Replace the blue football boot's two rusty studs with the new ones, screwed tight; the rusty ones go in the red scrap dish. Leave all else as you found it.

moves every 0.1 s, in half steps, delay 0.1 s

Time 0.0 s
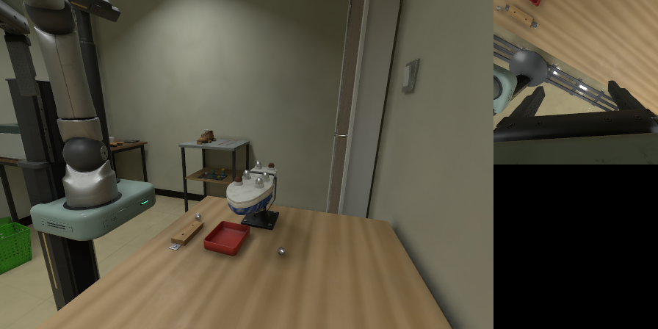C514 R425499323511599494530491405110e379447407

hold
B500504500
B500515500
B500530500
B501544500
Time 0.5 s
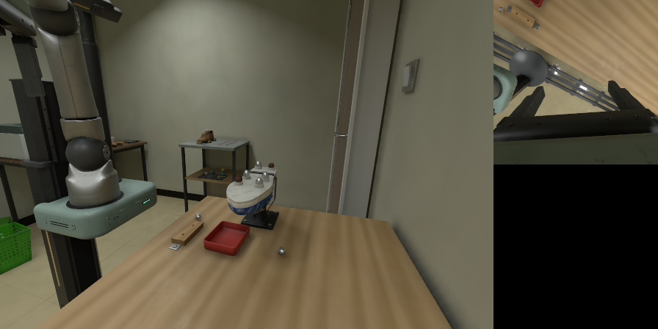C514 R426499327511599495530492405110e380447410

B501553500
B500557500
B501556500
B501551499
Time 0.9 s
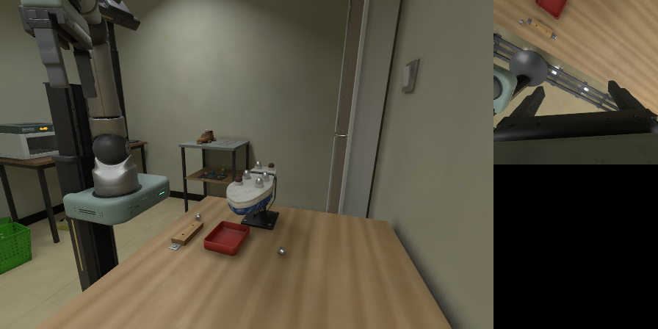C514 R433499349511599494530491405110e386447431

B500542499
B500530500
B500515500
hold
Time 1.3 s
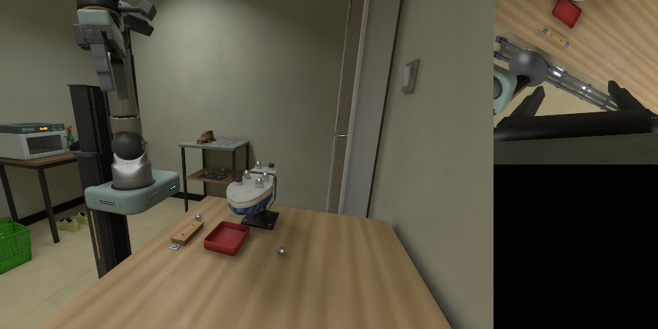C514 R438499366511599494530491405110e392447449

hold
hold
hold
hold
R526504509501500502460
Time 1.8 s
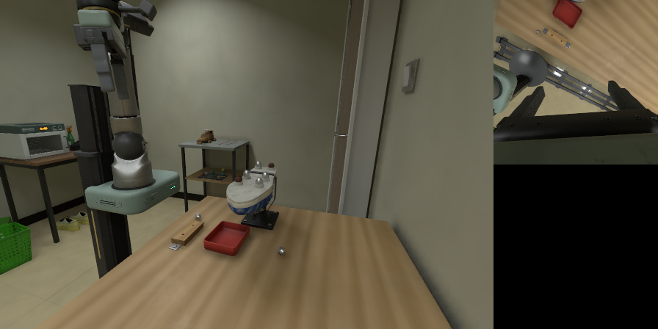C514 R438499365511599494530491405110e392447449

R554512518501502502460
R575530523502504503460
R583546527502504503483
R588556528503504505500
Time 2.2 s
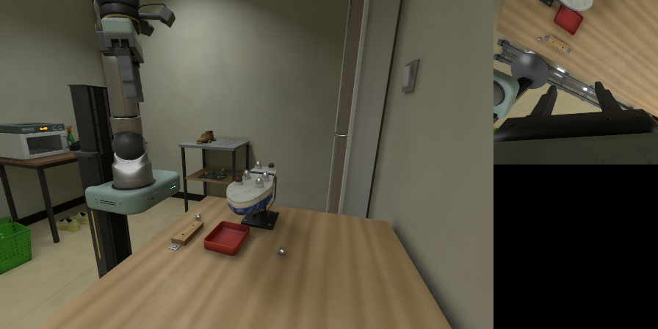C514 R448502368509599495529493405066e395448447

R588556531502504506500
R590554530503506505500
R590554530503506505500
R588556528502504503500
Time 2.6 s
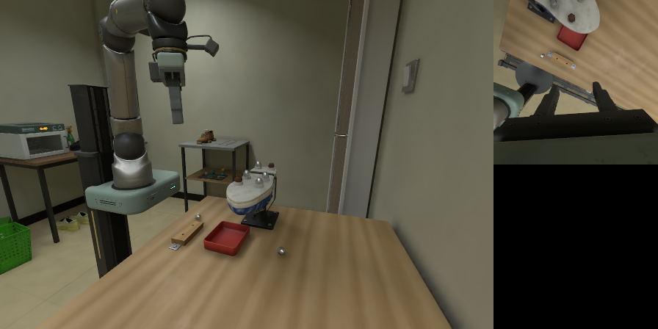C514 R468514375505600498526496403058e402450441

R587554529502504503500
R586554528502504503500
R581556524501504504500e552530463
R558550520
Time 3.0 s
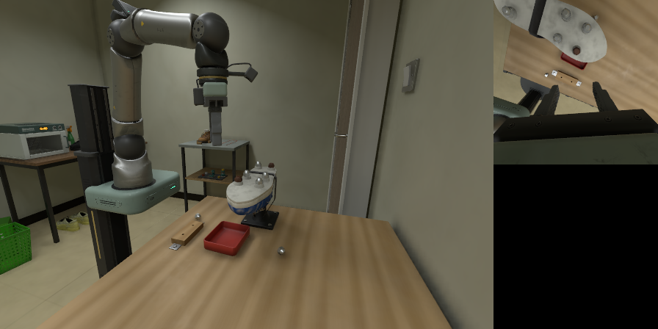C514 R487526381501600500522499403058e413455433

R535538512501502502500
R513520505
hold
R500500500
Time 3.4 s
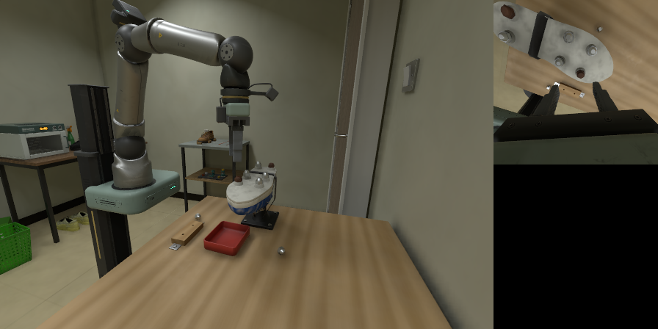C514 R496535384499600500521500402058e420460428

hold
R500500500
hold
hold
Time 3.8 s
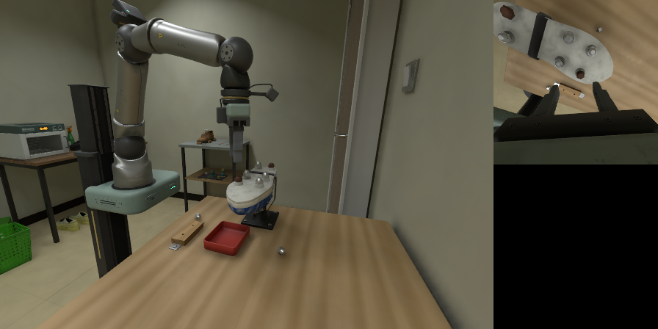C514 R496535384500600500521500402058e420460429

R497498500
hold
R499500498
hold
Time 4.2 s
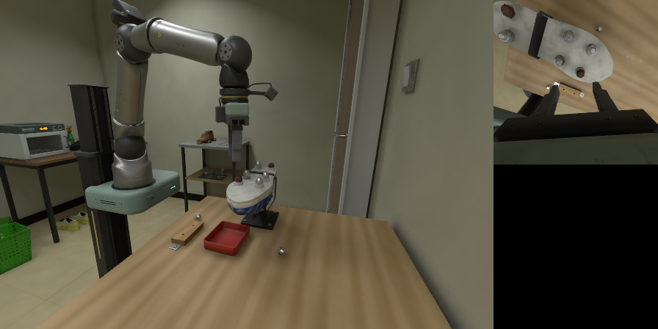C514 R496535384500600500521500402058e419459429

hold
R507518495500500500472
R512538489500502500500
R512542489
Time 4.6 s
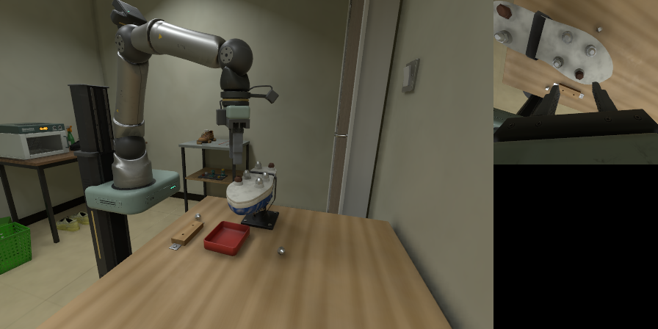C514 R497537383499600500521500402040e420460428

R508534494
R503530498
R500528497
R499522498
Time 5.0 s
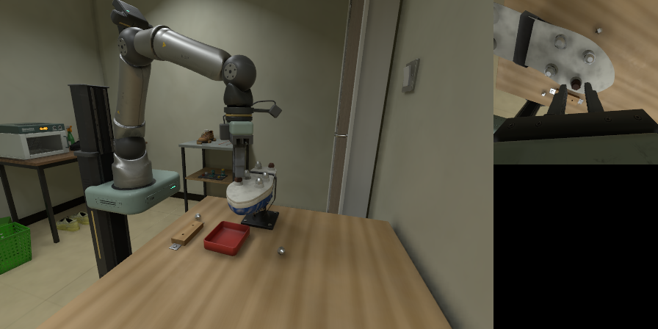C514 R498545381499600500520500402030e423462425

R502516499
R500510500
hold
hold
